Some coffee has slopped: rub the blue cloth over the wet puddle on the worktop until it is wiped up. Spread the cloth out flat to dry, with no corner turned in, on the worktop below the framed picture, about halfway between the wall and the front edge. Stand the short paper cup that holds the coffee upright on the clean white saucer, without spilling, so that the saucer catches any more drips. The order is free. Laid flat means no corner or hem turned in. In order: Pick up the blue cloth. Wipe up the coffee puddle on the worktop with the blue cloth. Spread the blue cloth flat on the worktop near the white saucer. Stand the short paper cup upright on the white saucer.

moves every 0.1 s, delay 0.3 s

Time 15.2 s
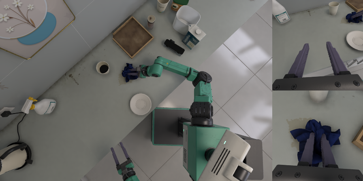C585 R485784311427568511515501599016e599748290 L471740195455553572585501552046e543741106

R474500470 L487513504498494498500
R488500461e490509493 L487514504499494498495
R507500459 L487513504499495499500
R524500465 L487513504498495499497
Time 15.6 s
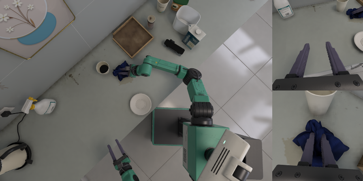C585 R470784307427568512516500599016e585748292 L465746197451557566581501559043e541742110

R536500480 L487512504498494498500
R540500497 L487512505498494498497
R532500517 L487513505498494499500
R518501531 L487513504498494499500
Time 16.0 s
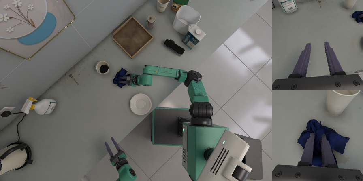C585 R477784294427567512516500599016e593750290 L459752199448560561576500565035e538742114

R498501531 L488512504499495498500
R485500522 L490510503499496499500
R486500512 L494506501
L499501500500499500497
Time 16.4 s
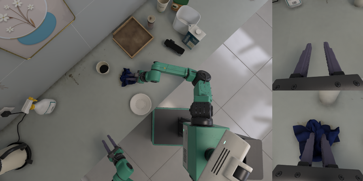C585 R484784303427567511515501599016e600747290 L453758201444562555570500571032e535742119

L501499499500500500497
hold
L501499500
hold
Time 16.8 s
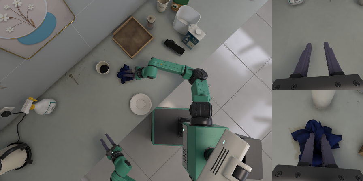C585 R480784306427567511516501599016e596747292 L452759202444563554569500572029e534743120

hold
L501499499
hold
hold
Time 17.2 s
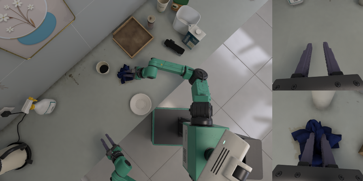C585 R480784306427567511516501599016e596747292 L452759202444563554569500572029e534743120

hold
L501499499
hold
L501499499
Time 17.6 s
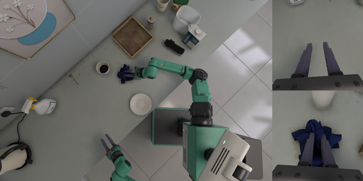C585 R480784306427567511516501599016e596747292 L452759202444563554569500572029e534743120

hold
hold
R495491489500496500500
R489482478500492500500
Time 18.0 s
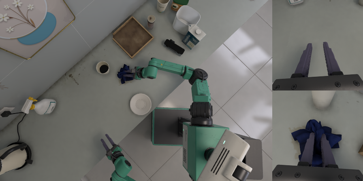C585 R480784306427567511516501599016e596747292 L452759201444563554569500572029e534743120

R483474469500488501500
R480471463500486501500
R478476459500485501506
R477483456499484501500
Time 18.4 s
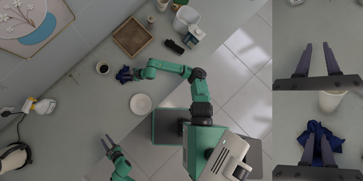C585 R476778299426567504506500600016e592745294 L452759202444563553569500572029e534743120

R475490454499484502500
R474497454499484502500e468509491 L501499499
R475503454500485502500e467514485
R476507453500485502500
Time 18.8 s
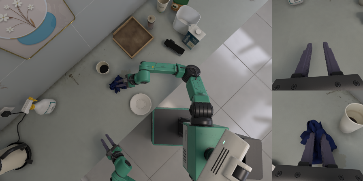C585 R465771281427567487484501599015e580742296 L452759201444563553569500572029e534743120

R477515456500485502500
R479522460499485501500
R483523467499487501500
R488519476500491501500
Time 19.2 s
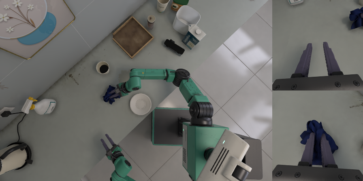C585 R455775262430565472462500593015e567748290 L452759201444563553569500572029e534742120

R495511486500495501500
R500503495500498501506
hold
R501500499
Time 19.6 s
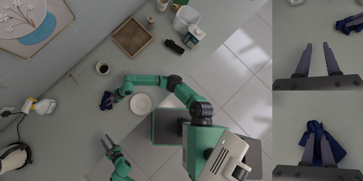C585 R449783252434565462450500587015e560751283 L451759201444563554569500572029e534742120

hold
hold
hold
hold
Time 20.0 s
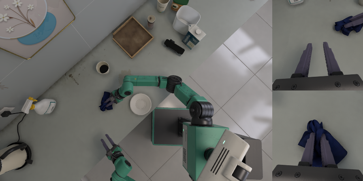C585 R449783252434564461450500586015e560751283 L452759201444563554569500572029e534743120

hold
hold
R502500500
hold
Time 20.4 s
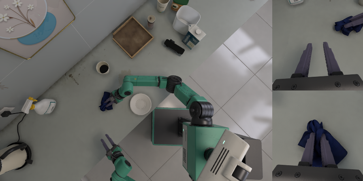C585 R449783252434564461450500586015e560751283 L452759201444563554569500572029e534743120

hold
R501500499
hold
R501500499500500500531
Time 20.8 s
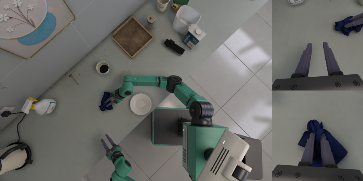C585 R449783252434564461450500586015e560751283 L452759201444563554569500572029e534743120

hold
hold
hold
hold
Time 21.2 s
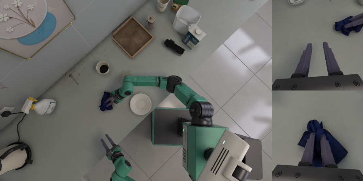C585 R449783252434564461450500586015e560751283 L452759201444563554569500572029e534743120

hold
R501498500
hold
hold
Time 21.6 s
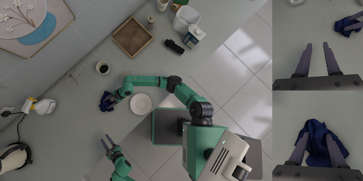C585 R449784252434564461450500586046e560752283 L452759201444563554569500572029e534743120

hold
hold
hold
hold
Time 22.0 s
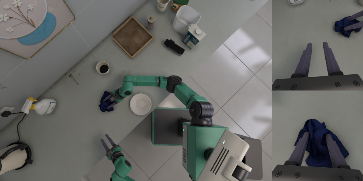C585 R449783252434564461450500586046e560751283 L452759201444563554569500572029e534743120

hold
hold
hold
hold
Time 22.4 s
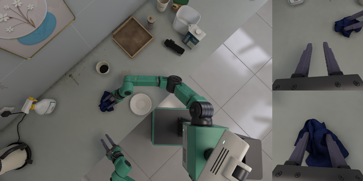C585 R449783252434564461450500586046e560751283 L452759201444563554569500572029e534743120

hold
hold
hold
hold
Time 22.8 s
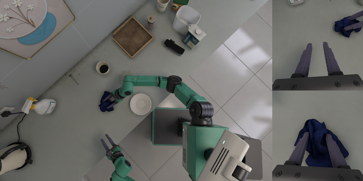C585 R449783252434564461450500586046e560751283 L452759201444563554569500572029e534743120

hold
hold
hold
hold
